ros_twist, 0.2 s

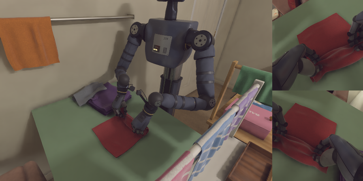R 437 -26 840, -23 29 -93, 94 -16 -29, 4, tips 17 39 123, 21 58 125, 4 57 125, -13 53 122, -28 54 109. L 460 110 841, -32 -19 -93, -94 16 29, 5, tips 16 -38 124, 21 -58 125, 4 -58 125, -13 -53 121, -28 -54 110. Base. Camera 918 458 1441, -66 -54 -53, -64 76 3

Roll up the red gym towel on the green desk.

right_twist: {linear: {x: -0.040, y: 0.006, z: -0.010}, angular: {x: -0.07, y: -0.28, z: 0.00}}
right_gripper: {position: 0.000}
right_thumb: {thumb_x: 0.000, thumb_y: 0.000, thumb_z: 0.000}
right_index: {index_x: 0.000, index_y: 0.000, index_z: 0.000}
right_middle: {middle_x: 0.000, middle_y: 0.000, middle_z: 0.000}
right_ring: {ring_x: 0.000, ring_y: 0.000, ring_z: 0.000}
right_little: {little_x: 0.000, little_y: 0.000, little_z: 0.000}
left_twist: {linear: {x: -0.042, y: 0.008, z: -0.009}, angular: {x: -0.05, y: -0.28, z: 0.00}}
left_gripper: {position: 0.000}
left_thumb: {thumb_x: 0.000, thumb_y: 0.000, thumb_z: 0.000}
left_index: {index_x: 0.000, index_y: 0.000, index_z: 0.000}
left_middle: {middle_x: 0.000, middle_y: 0.000, middle_z: 0.000}
left_ring: {ring_x: 0.000, ring_y: 0.000, ring_z: 0.000}
left_little: {little_x: 0.000, little_y: 0.000, little_z: 0.000}
cmd_vel: {linear: {x: 0.000, y: 0.000}, angular: {z: 0.00}}
